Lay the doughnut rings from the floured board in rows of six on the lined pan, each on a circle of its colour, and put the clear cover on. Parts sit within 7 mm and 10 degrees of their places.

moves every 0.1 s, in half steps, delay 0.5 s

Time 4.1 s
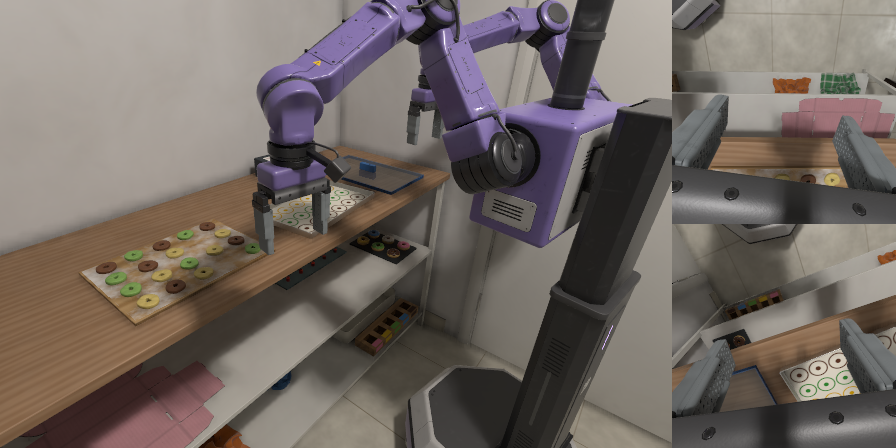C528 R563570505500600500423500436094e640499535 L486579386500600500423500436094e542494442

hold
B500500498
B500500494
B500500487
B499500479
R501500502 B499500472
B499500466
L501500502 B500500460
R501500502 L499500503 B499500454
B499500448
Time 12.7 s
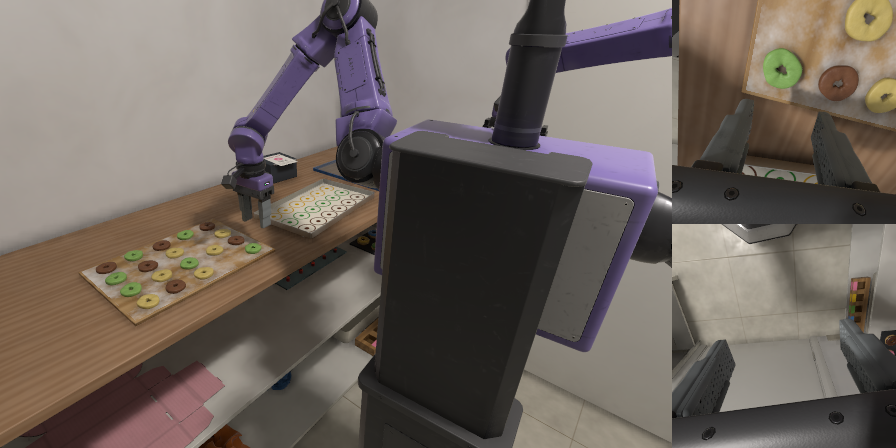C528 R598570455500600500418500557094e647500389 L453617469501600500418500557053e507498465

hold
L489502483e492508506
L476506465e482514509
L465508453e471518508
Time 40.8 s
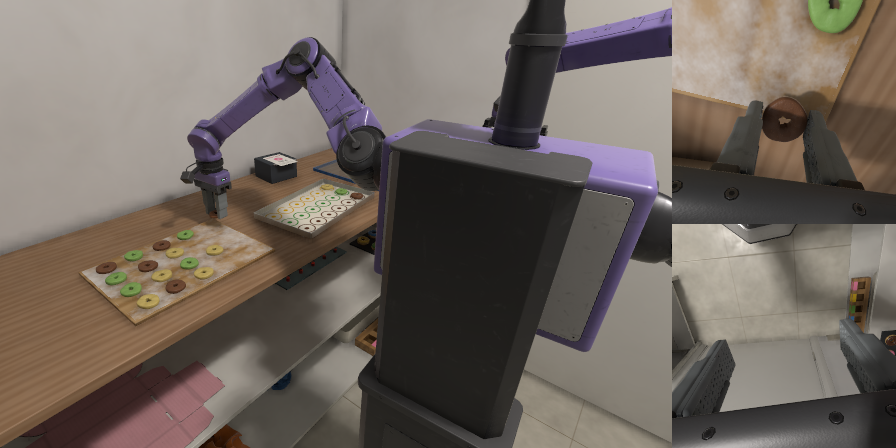C528 R598570455500600500418500557094e647499389 L422622497499600500418499557038e489522481

L640500568e596490498
L640502568e592494496
L640504568e589500495
L639504566e586504492
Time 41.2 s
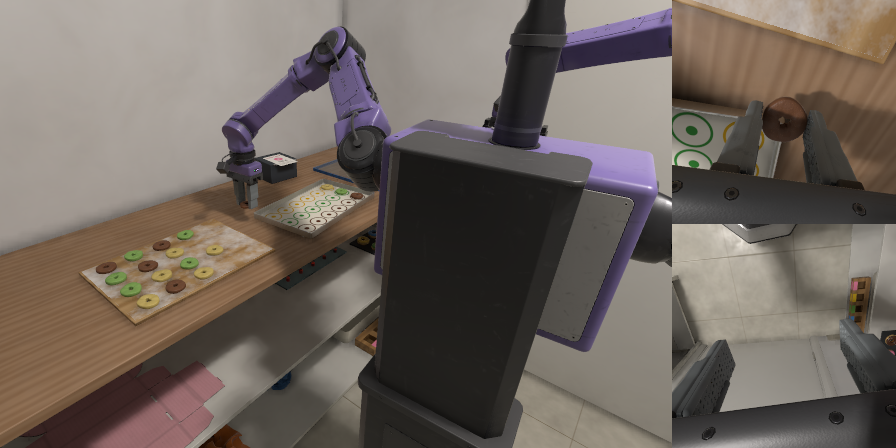C528 R598570455500600500418500557094e647499389 L443620507499600500418499557038e505516483

L639504566e581508492
L639506566e579512491
L640506568e574514491
L639508566e570520491
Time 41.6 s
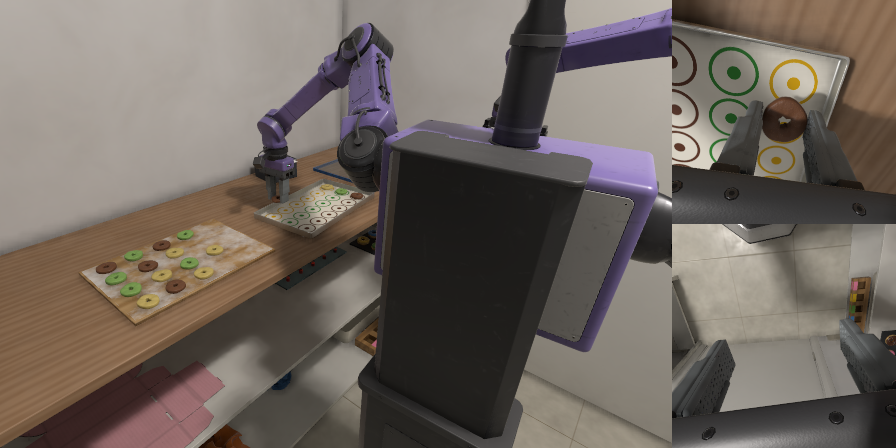C528 R598570455500600500418500557094e647500389 L464620518499600500418500557038e520514483

L636508565e563522492
L625508560e554524492
L610508554e545524495
L585506540
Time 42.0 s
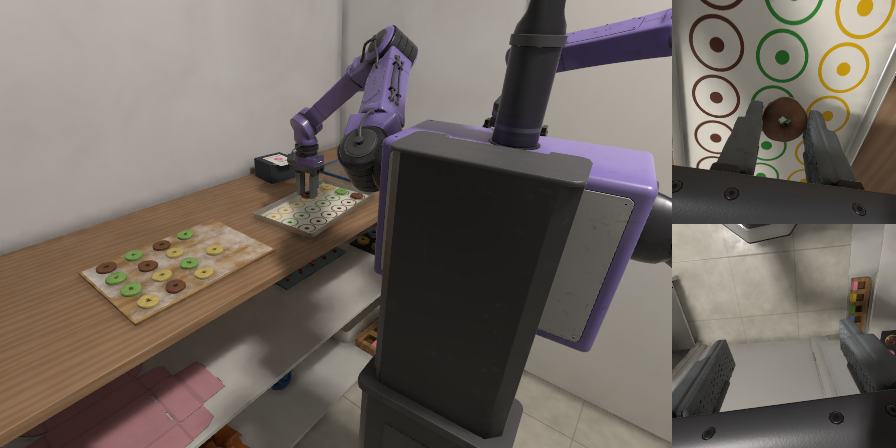C528 R598569455500600500418500557094e647499389 L485620528499600500418500557038e533515482

L560504530
L535502516
hold
hold
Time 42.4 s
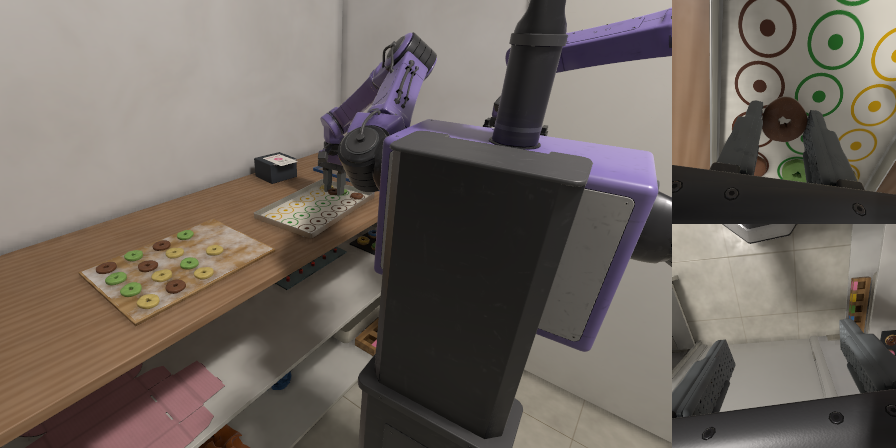C528 R598570455500600500418500557094e647499389 L505622538499600500418500557038e544518481

hold
hold
L500522500
L500544500
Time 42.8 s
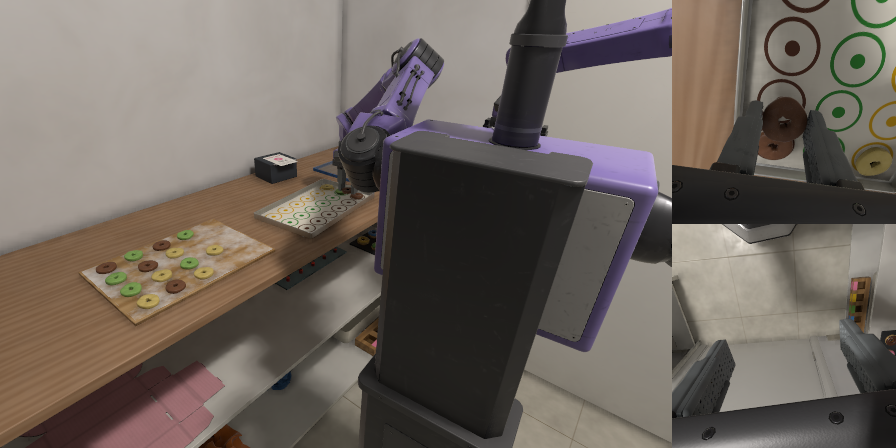C528 R598570455500600500418500557094e647499389 L515622542500600500418500557038e548521480

L500554500
L500550500
L500534500
L502522499500500500515
L502510499
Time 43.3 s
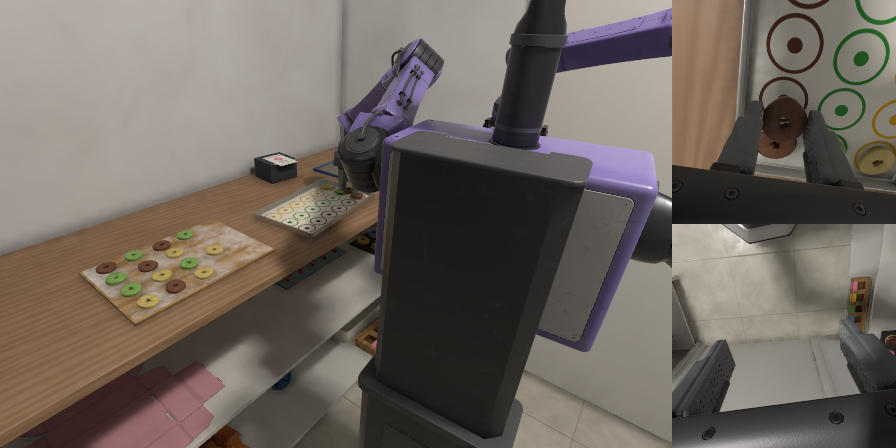C528 R598570455500600500418500557094e647499389 L515623542500600500418500557038e548521480

hold
hold
L497498499
L496482497
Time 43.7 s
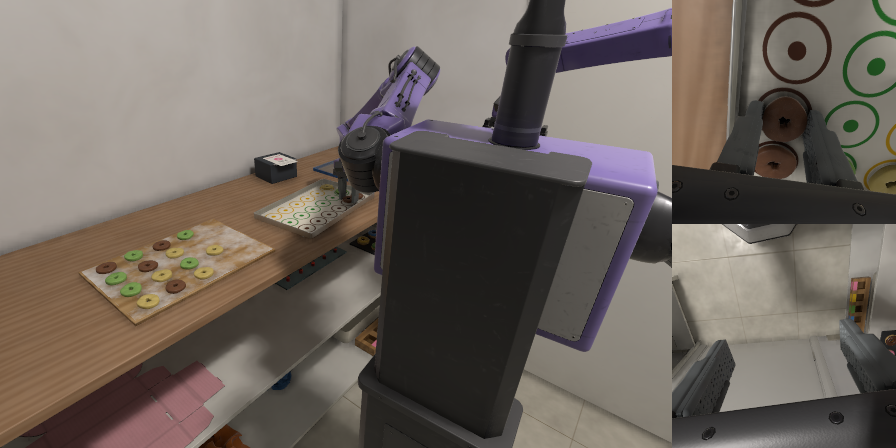C528 R598570455500600500418500557094e647499389 L515631542500600500418500557038e547525483

L492464493e506480486
L477448478e503464479
L459440458e497454472
L431448436e485446471
L412460419e476446474
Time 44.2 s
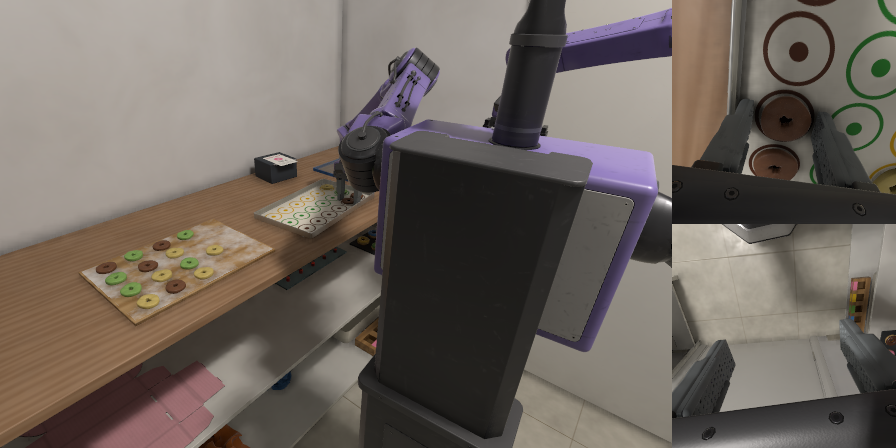C528 R598570455500600500418500557094e647499389 L515632542500600500418500557053e547526483

L398474406e466450481
L393484400e459456485
L394492397e453462491
L394494397e447468493
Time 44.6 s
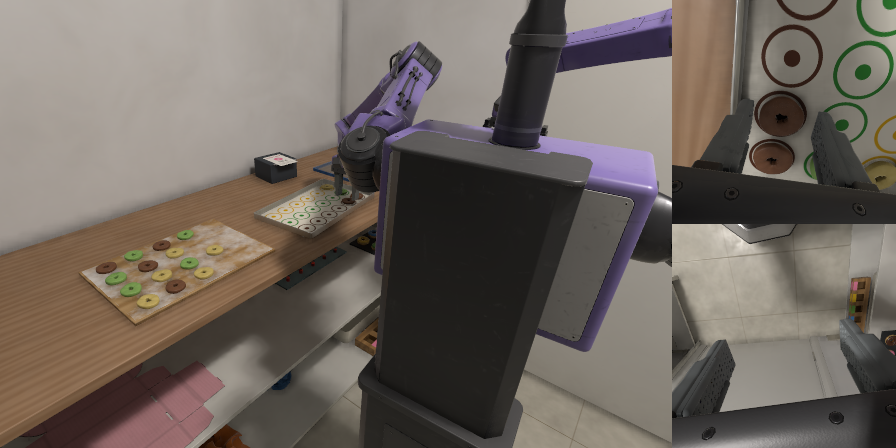C528 R598570455500600500418500557094e647499389 L513626540500600500418500557053e548522481

L392496398e442472496
L392498398e437476496
L391500396e432480499
L392502398e428484499
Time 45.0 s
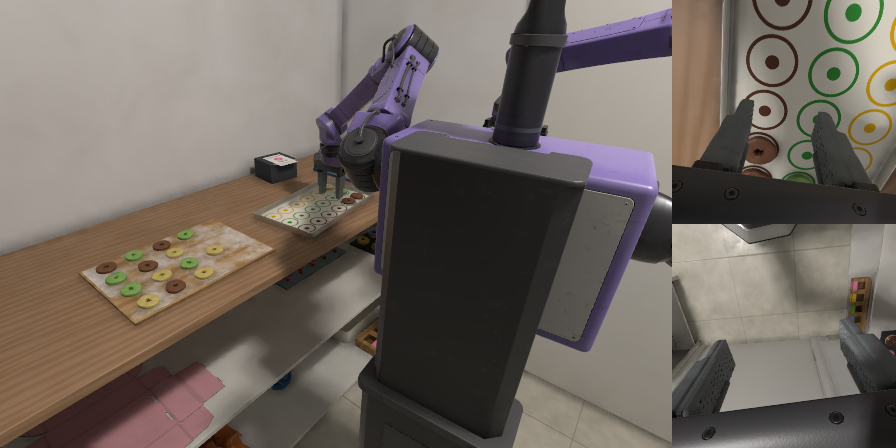C528 R598569455500600500418500557094e647499389 L499620527500600500418500557053e543514477

L392502398e423486499
L392504398e419490499
L392504398e414494499
L391506396e411500496
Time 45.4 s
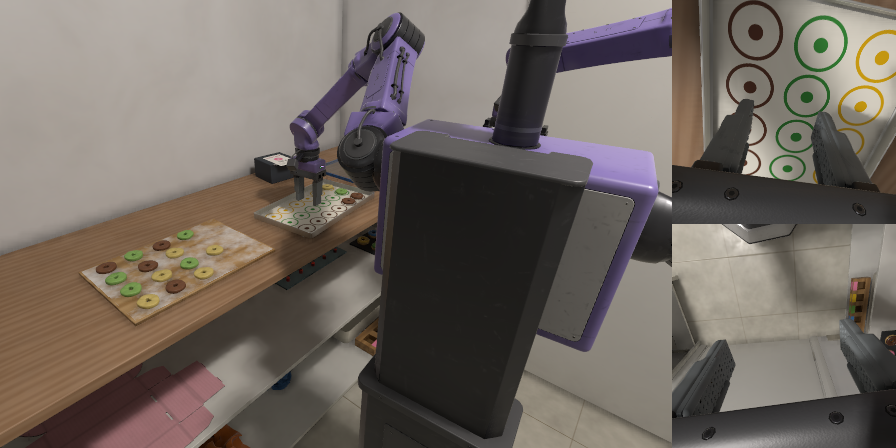C528 R598570455500600500418500557094e647499389 L482619512500600500418500557053e534509477

L393506395e409504493
L392506398e406508492
L392506398e404512488
L393506400e406518487
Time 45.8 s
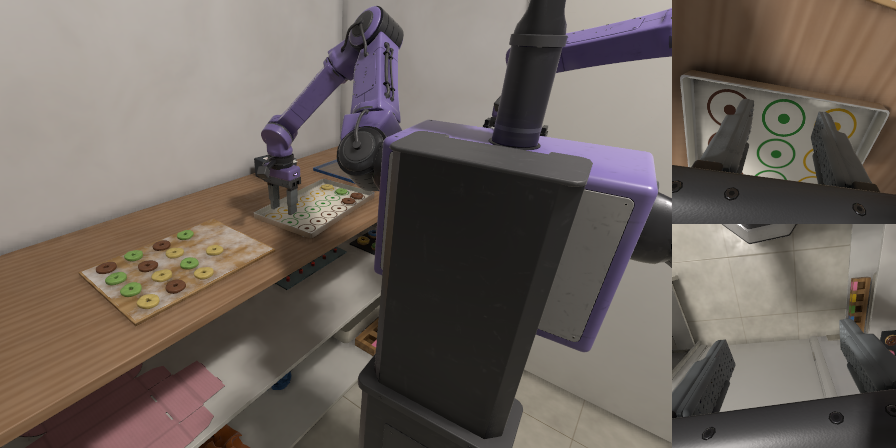C528 R598570455500600500418500557094e647500389 L465620497500600500418500557053e522506476

L401508407e414522486
L413506418e425522485
L434506437e442518487
L455502456e460514491
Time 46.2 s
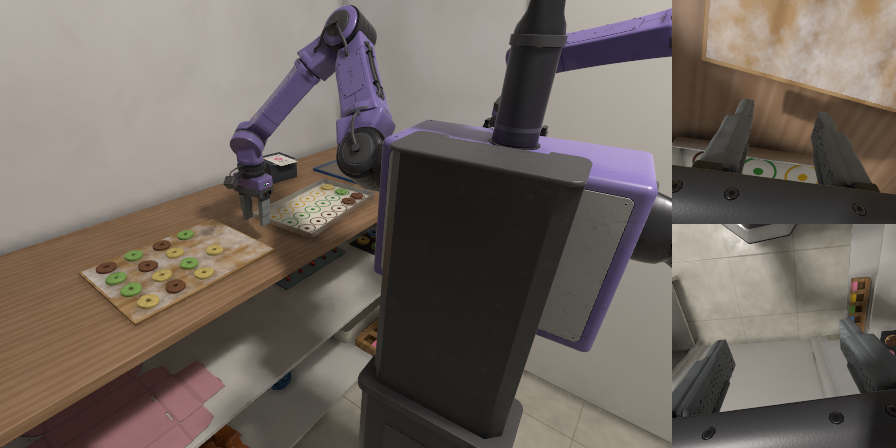C528 R598570455500600500418500557094e647500389 L449620481501600500418500557053e508506475

L474502475
hold
hold
hold
